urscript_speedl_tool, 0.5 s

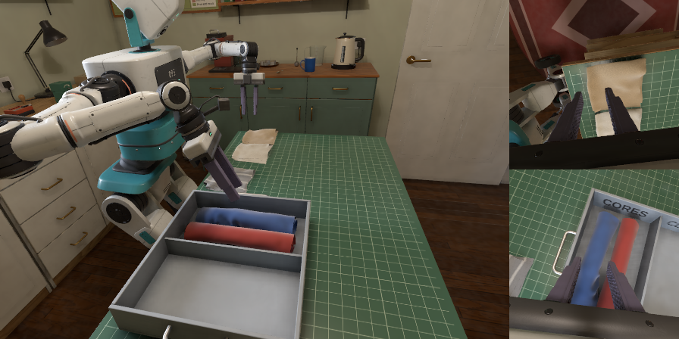R -69 384 573, 42 91 -3, -5 0 -100, 47. L -42 401 1215, -4 98 -20, 97 0 -23, 40. Base. Camera 508, -3 50 87, 100 5 0

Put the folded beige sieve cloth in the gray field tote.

speedl(in_tool([0.008, -0.241, -0.005, 0.25, -0.14, -0.57]), a=5) # right
rq_move(184) # right
speedl(in_tool([0.006, -0.001, 0.009, 0.00, 0.00, 0.00]), a=5) # left
rq_move(183) # left
set_base([0.000, 0.000, 0.000])
